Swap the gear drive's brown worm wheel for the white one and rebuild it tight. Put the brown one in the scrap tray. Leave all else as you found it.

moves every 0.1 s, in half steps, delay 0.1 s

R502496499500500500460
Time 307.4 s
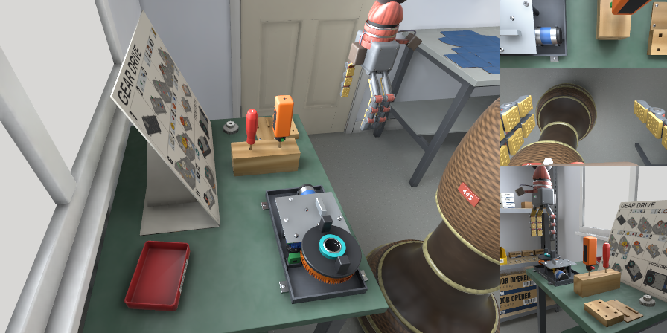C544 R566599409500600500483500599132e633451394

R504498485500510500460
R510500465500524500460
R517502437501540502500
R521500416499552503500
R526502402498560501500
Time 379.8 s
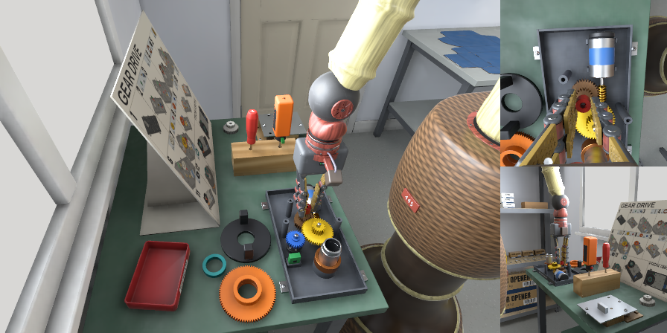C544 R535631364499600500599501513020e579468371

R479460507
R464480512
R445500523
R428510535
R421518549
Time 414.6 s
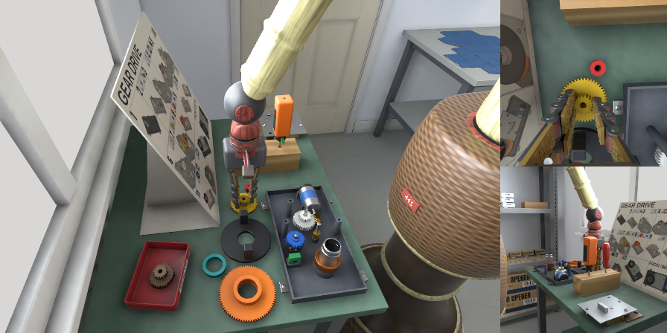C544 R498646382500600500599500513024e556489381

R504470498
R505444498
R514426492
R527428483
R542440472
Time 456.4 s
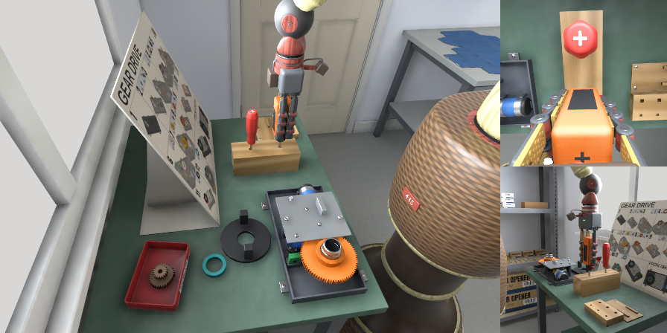C544 R524619421500600500487500599041e581465401

R502416499
R504408498
R506418493
R508434483
R516460464
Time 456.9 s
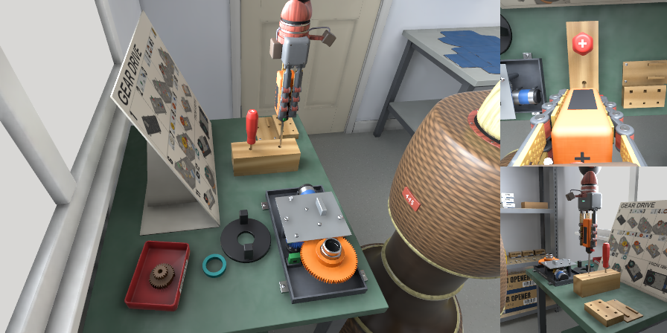C544 R525600421500600500487500599041e591455398

R523474445
R536484424
R543486408
R550488398498500501500
R549488396
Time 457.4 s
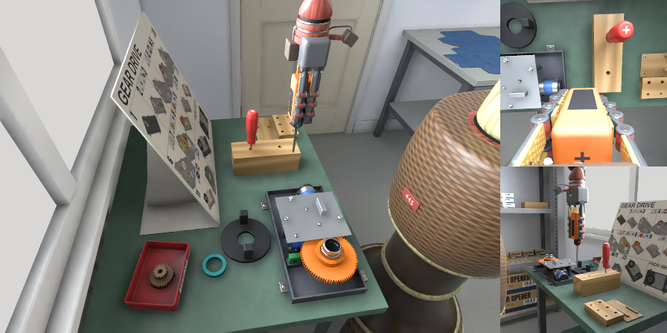C544 R532596403500600501487499599041e600450389

R549488396
R547488397
R548490399
R548494399
R548504403
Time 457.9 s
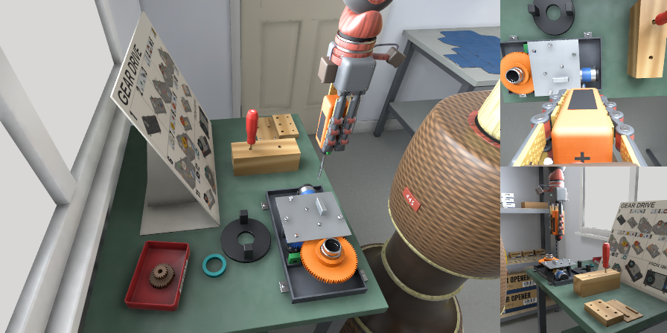C544 R544594377499600501487499599041e611445379

R543514410
R534518430
R526516451
R513508476
R506500493
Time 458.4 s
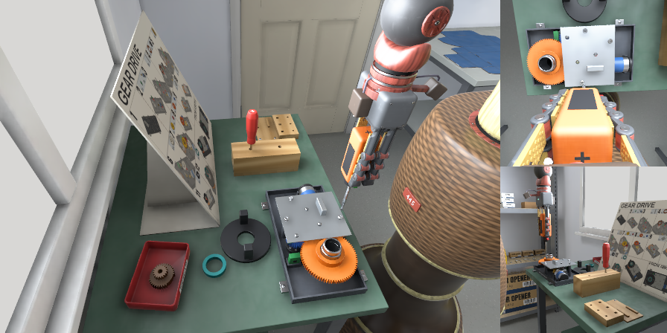C544 R553598358500600501487499599041e614445373

hold
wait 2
R501496502
R500496504
hold
R502496504
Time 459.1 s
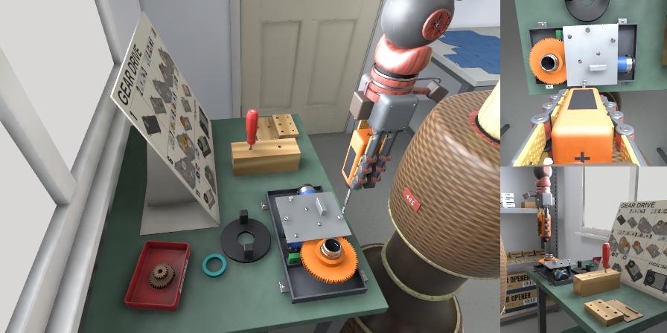C544 R553599358500600500487500599041e614446373

hold
hold
R502502504
R502512504
R503522503
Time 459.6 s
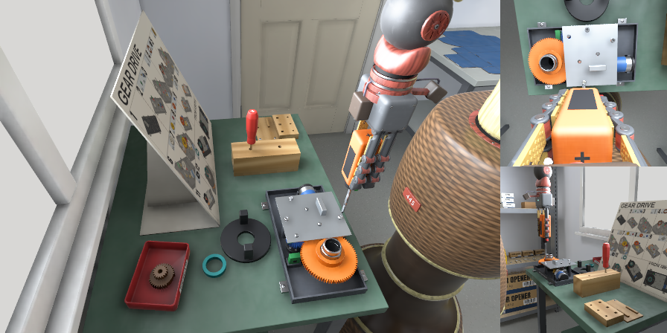C544 R553600358500600500487500599041e613446373

R503524501
R503520503
R503518503
R503516503
R503512503
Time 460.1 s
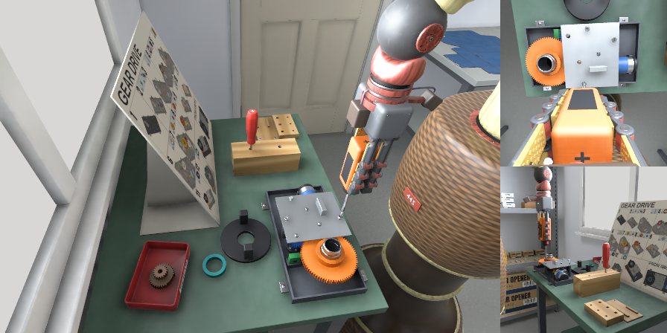C544 R553603358500600500487500599041e610448372

R503510503
R503508503
hold
hold
hold
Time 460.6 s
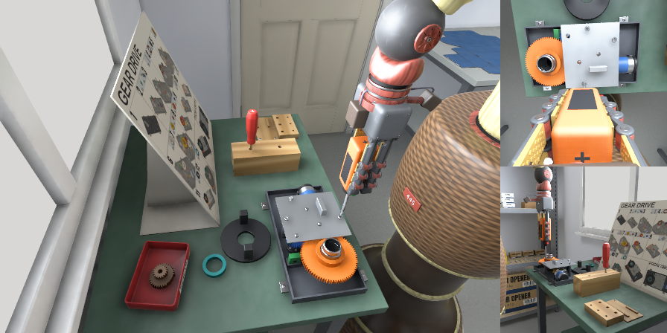C544 R553603358500600500487500599041e610448372

hold
hold
hold
R503508503
hold
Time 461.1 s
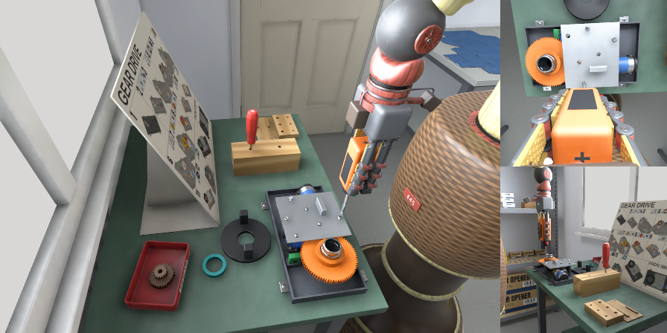C544 R553603358500600500487500599041e610448372

hold
hold
hold
hold
R503508503
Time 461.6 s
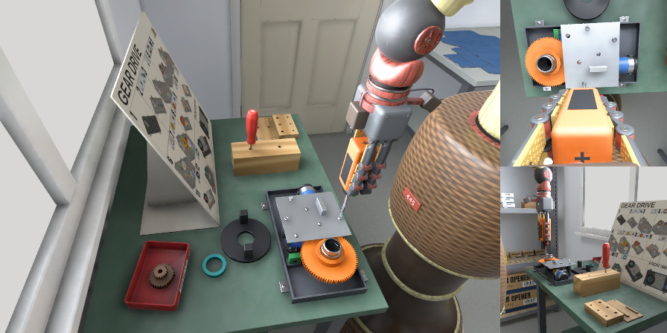C544 R553603358500600500487500599041e609448372

hold
hold
hold
hold
R503508503
